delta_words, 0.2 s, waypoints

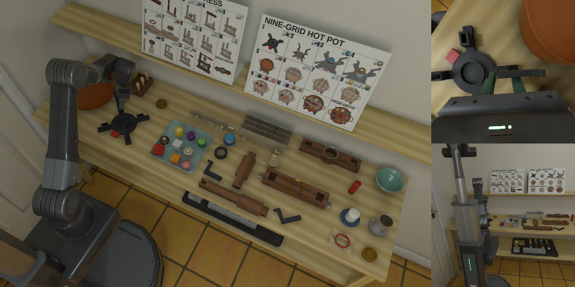R -457 1280 1035, -31 94 -10, -32 0 95, 34. Base. Camera 1336, 0 85 53, 100 0 0

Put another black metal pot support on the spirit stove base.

R right 2 up 5 away 1 tipaway 0 open 3 B500501500
